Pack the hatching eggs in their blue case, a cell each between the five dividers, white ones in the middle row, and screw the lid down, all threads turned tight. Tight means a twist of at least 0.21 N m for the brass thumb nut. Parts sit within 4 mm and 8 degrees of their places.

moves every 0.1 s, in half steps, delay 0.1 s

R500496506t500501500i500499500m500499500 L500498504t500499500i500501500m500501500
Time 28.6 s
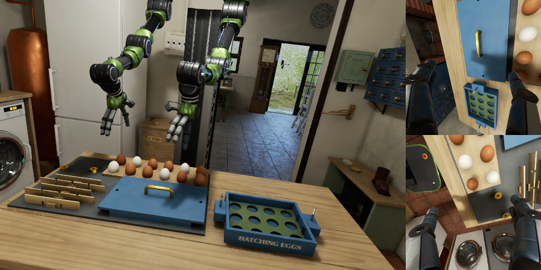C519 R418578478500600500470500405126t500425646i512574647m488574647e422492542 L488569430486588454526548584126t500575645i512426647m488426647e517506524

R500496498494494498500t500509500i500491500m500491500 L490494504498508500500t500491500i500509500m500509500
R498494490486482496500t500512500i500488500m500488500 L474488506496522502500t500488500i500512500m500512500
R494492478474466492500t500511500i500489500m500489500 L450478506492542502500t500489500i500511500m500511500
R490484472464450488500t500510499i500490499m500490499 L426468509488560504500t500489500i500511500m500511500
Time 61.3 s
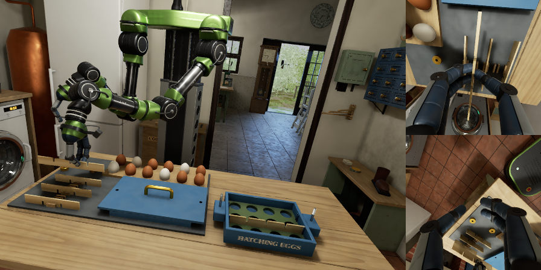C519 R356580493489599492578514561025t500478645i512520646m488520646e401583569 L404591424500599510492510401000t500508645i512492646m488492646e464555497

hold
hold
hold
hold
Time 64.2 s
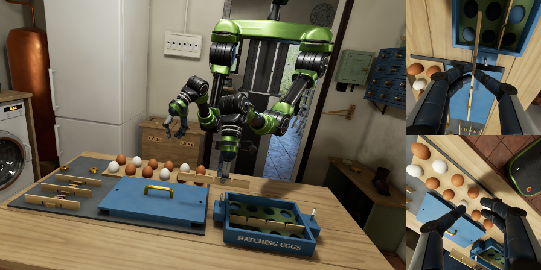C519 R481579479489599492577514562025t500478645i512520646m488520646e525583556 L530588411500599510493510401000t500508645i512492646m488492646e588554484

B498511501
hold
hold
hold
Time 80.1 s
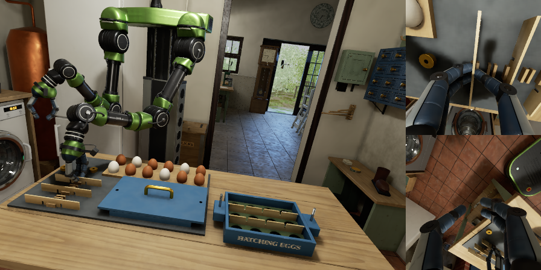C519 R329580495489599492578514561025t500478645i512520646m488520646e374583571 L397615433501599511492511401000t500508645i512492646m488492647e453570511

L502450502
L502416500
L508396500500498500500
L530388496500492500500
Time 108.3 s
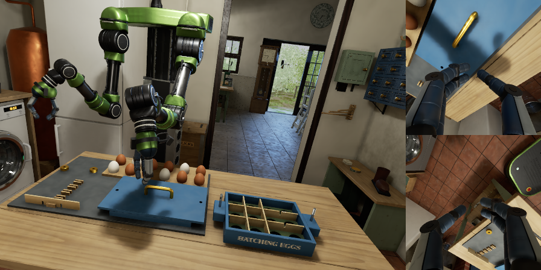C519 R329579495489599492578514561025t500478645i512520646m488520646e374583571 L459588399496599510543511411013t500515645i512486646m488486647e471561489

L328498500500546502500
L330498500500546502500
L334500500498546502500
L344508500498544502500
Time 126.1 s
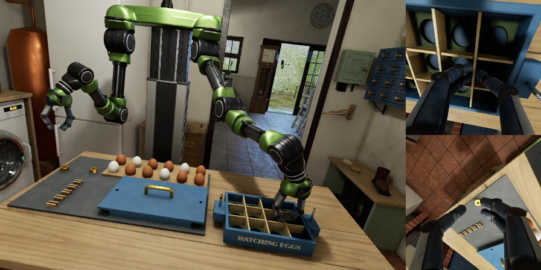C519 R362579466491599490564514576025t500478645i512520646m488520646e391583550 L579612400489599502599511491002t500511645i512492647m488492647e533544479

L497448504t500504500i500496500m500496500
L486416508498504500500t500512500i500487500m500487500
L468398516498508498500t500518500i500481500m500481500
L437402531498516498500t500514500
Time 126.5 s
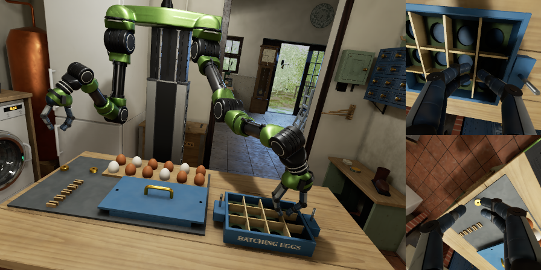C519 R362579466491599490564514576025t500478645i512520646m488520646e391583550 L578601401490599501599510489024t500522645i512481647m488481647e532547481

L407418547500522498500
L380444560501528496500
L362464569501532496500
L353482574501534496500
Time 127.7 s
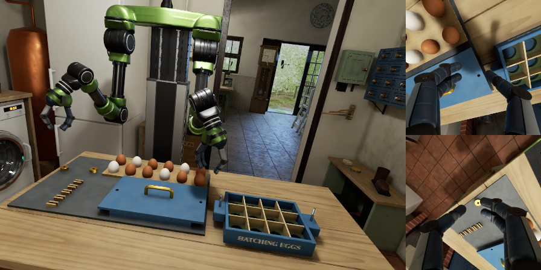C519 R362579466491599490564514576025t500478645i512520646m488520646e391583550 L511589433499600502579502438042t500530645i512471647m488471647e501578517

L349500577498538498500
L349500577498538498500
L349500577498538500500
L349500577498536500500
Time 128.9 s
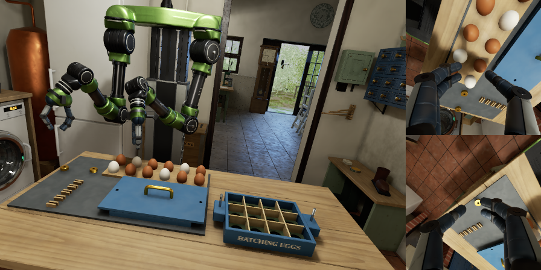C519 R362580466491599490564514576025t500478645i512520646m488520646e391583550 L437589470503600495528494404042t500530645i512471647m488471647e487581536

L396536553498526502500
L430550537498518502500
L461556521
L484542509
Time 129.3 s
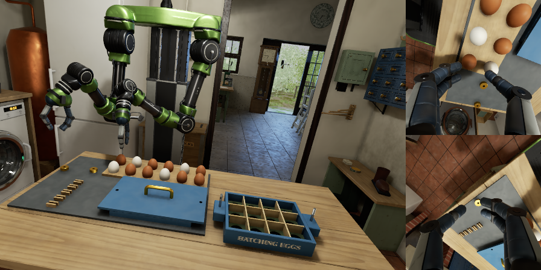C519 R362580466491599490564514576025t500478645i512520646m488520646e391583550 L423596476502600493516493402042t500530645i512471647m488471647e485581538

hold
L500506502
hold
hold
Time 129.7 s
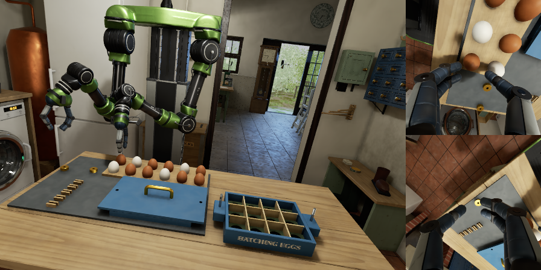C519 R362580466491599489564514576025t500478645i512520646m488520646e391583550 L423599477501600493516493402042t500530645i512471647m488471647e486581539

hold
hold
hold
L504500501
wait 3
L500514500
L500528500500502500500
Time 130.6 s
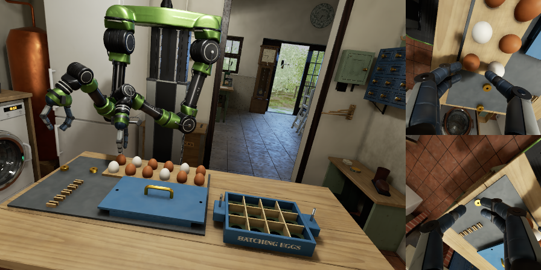C519 R362580466491599489564514576025t500478645i512520646m488520646e391583550 L423599477501600493516493402042t500530645i512471647m488471647e486581539

L500540500
L500540500
L500538500
L502532500
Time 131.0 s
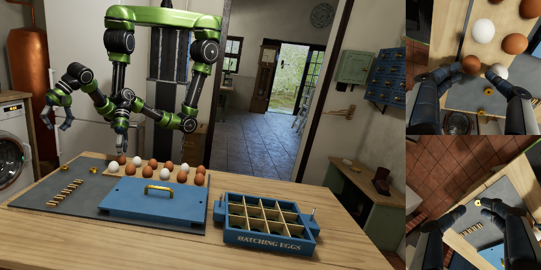C519 R362580466491599489564514576025t500478645i512520646m488520646e391583550 L423606476501600493515493401042t500530645i512471647m488471647e488582540

L502522502
L502510502
hold
hold
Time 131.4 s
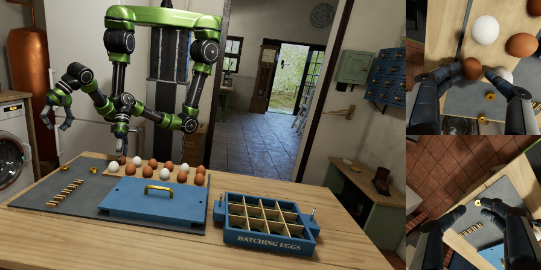C519 R362580466491599489564514576025t500478645i512520646m488520646e391583550 L423609476501600493515493401042t500530645i512471647m488471647e489582541

L502500502t500496500i500504500m500505500
L502502502t500495500i500505500
Lt500495500i500505500m500505500
Lt500495500i500505500m500505500
Lt500495500i500505500m500505500
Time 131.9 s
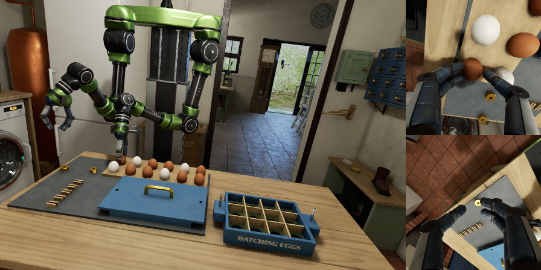C519 R362580466491599489564514576025t500478645i512520646m488520646e391583550 L423610476501600493515493401032t500525645i512476647m488476647e489582541

Lt500495500i500505500m500505500
Lt500499500i500501500m500501500
Lt500496499i500503499m500503499
Lt500493497i500505498m500506498
L502496500t500491497i500507498m500507498
L502476500m500507498
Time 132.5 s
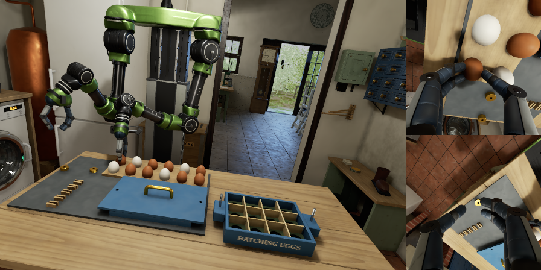C519 R362580466491599489564514576025t500478645i512520646m488520646e391583550 L423610476501600493515493401026t500522645i512478647m488478647e489582541

L504450501i500507498m500508498
L515422495498496500500
L533404486500490500500
L565408470500480500500
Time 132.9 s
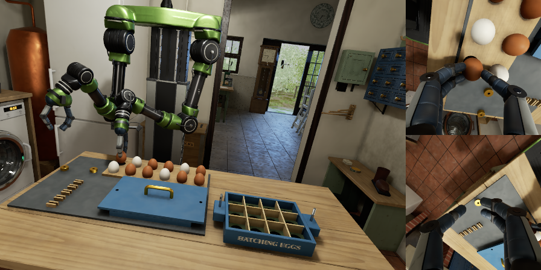C519 R362580466491599489564514576025t500478645i512520646m488520646e391583550 L424601476501600493516493402026t500522645i512479647m488479647e486581539

L596426457500470500500
L621450444500462500500
L634468438500458500500
L643484434500456498500
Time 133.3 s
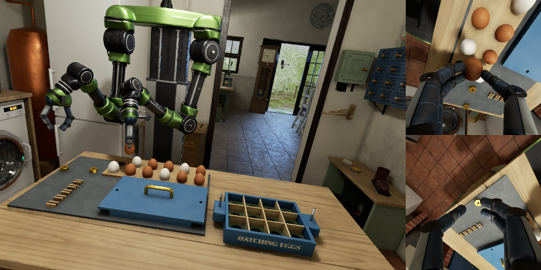C519 R362580466491599489564514576025t500478645i512520646m488520646e391583550 L439590468502600494533493406026t500522645i512479647m488479647e488581536

L647492433500456498500
L649498433498454498500
L649498433498454498500
L650500431498454498500
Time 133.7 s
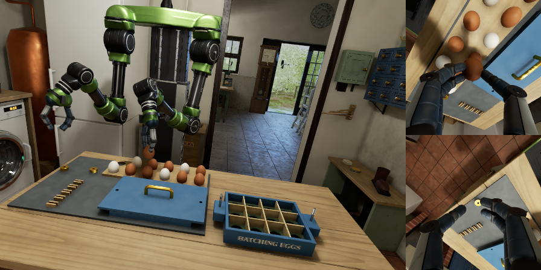C519 R362579466491599489564514576025t500478645i512520646m488520646e391583550 L460588458503600495553494415026t500522645i512479647m488479647e491581534

L650500431498454498500
L650500431500454498500
L650500431500454500500
L650500429498454500500
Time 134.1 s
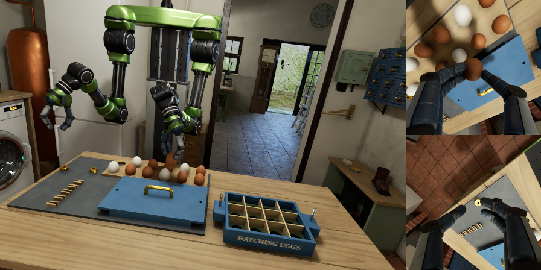C519 R362579466491599489564514576025t500478645i512520646m488520646e391583550 L487588445505600496575494434026t500522645i512479647m488479647e495580527

L650498429498454498500
L650498429498452498500
L650498431498454498500
L648500431498454498500
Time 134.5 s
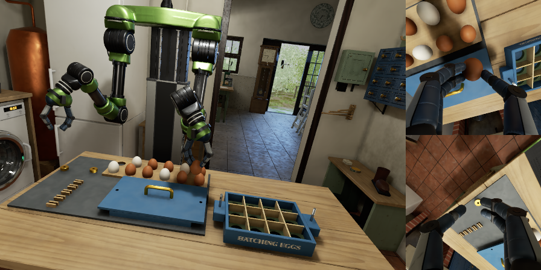C519 R362579466491599489564514576025t500478645i512520646m488520646e391583550 L512588433505600497590494456026t500522645i512479647m488479647e500577515

L645502432498454498500
L636510437498458498500
L621520444498464498500
L585536461500474498500
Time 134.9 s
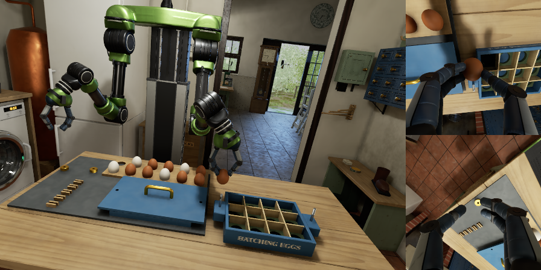C519 R362579466491599489564514576025t500478645i512520646m488520646e391583550 L535589422506600499598494480026t500522645i512479647m488479647e508571503

L547546479
L518538491498494500500
L504520499498498500500
hold
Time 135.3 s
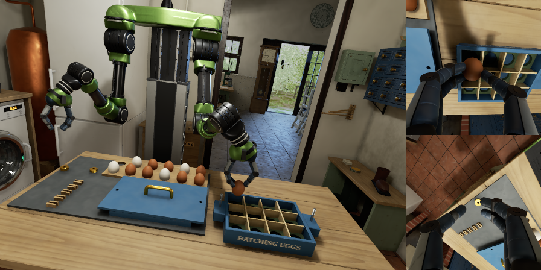C519 R362579466491599490564514576025t500478645i512520646m488520646e391583550 L544596418507600500599493489026t500522645i512479647m488479647e510570501

L500500502
hold
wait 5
L497498504
hold
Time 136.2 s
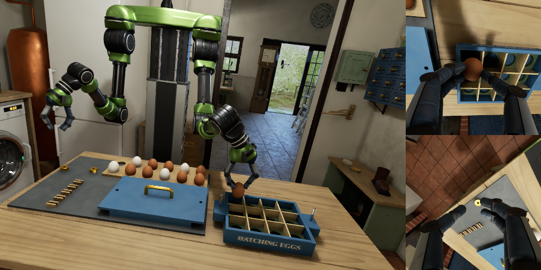C519 R362579466491599490564514576025t500478645i512520646m488520646e391583550 L544596418507600499599493489026t500522645i512479647m488479647e510570501

hold
hold
L500516502
L500534502
L500548502500498500500
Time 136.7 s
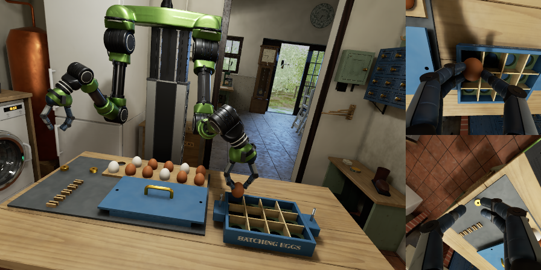C519 R362579466491599489564514576025t500478645i512520646m488520646e391583550 L543598418507600499599493489026t500522645i512479647m488479647e510570502

L500550502
L500546502
L500538502
L500524502
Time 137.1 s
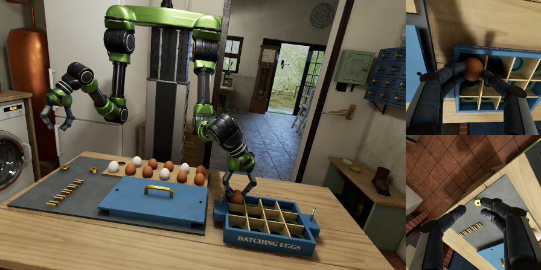C519 R362579466491599490564514576025t500478645i512520646m488520646e391583550 L544606418507600499599493490026t500522645i512479647m488479647e509571504

hold
hold
hold
L500500502t500494498i500505498m500506498
L500502502t500498500i500502500m500502500
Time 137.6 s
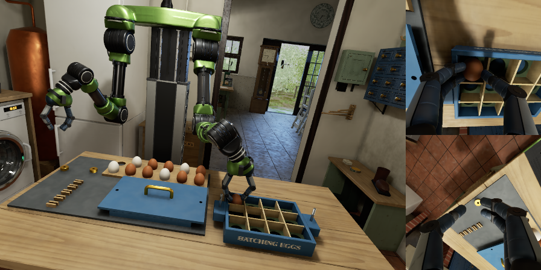C519 R362579466491599489564514576025t500478645i512520646m488520646e391583550 L544608418507600499599493490026t500522645i512479647m488479647e509572504

Lt500501500i500499500m500499500
L500498502t500502500i500497500m500497500
L499478504t500502500
L497454504i500497500m500497500
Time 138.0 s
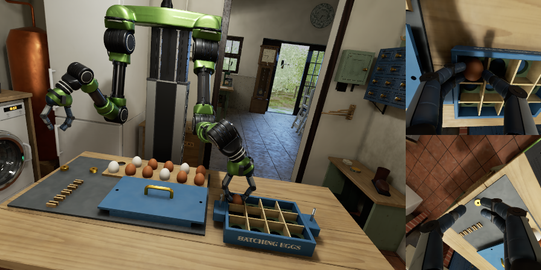C519 R362579466491599489564514576025t500478645i512520646m488520646e391583550 L544608418507600499599493490029t500524645i512478646m488478647e509571504

L487422506500504498500t500501500m500497500
L469406512500508500500
L434410524500516500500t500501500m500499500
L402428534500524500500
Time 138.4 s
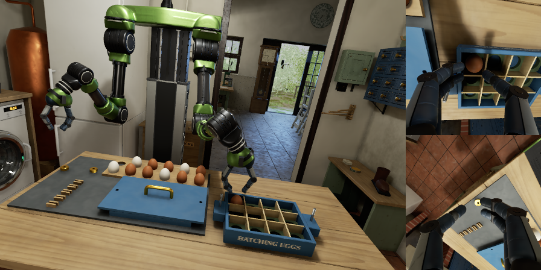C519 R362579466491599490564514576025t500478645i512520646m488520646e391583550 L541596419507600499599493487033t500525645i512476646m488475647e508571503

L374454543500530500500
L360474548500534500500
L351488553500536500500
L349496554502538500500
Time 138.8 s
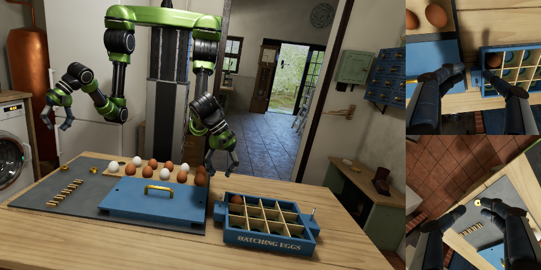C519 R362579466491599490564514576025t500478645i512520646m488520646e391583550 L520589426507600497595492470033t500526645i512475646m488475647e500575510

L347498554502538500500
L347500552502538502500
L347500552502538502500
L347500552502538502500
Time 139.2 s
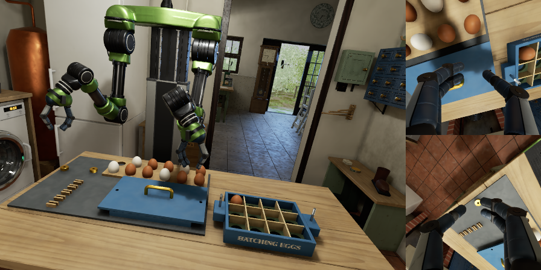C519 R362579466491599490564514576025t500478645i512520646m488520646e391583550 L495589434507600496587492451033t500526645i512475646m488475647e494578518

L347500554500538502500
L347500554500538502500
L347500554500538502500
L347500554502538502500
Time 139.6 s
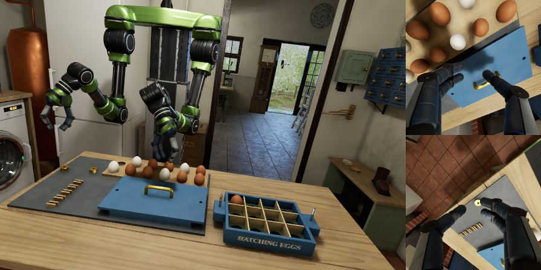C519 R362579466491599490564514576025t500478645i512520646m488520646e391583550 L470589443506600495574492433033t500526645i512475646m488475647e488578524

L347500552502538500500
L349500552502538500500
L354504549500536502500
L362510549500534502500
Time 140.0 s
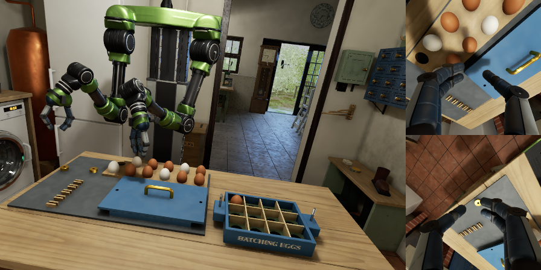C519 R362580466491599490564514576025t500478645i512520646m488520646e391583550 L444589451505600494557492418033t500526645i512475646m488475647e480577525

L379522544500530502500
L399536536502526502500
L434548524
L465552514502510502500
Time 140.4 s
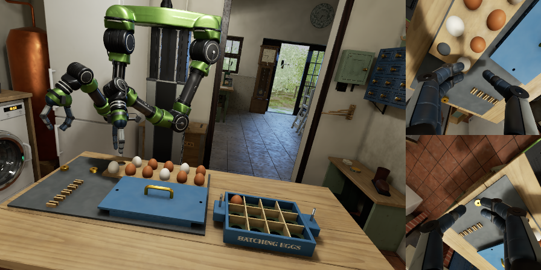C519 R362580466491599489564514576025t500478645i512520646m488520646e391583550 L425593458504600494543492410033t500526645i512475646m488475647e475576527

L486540508500504502500
L497522504
hold
hold
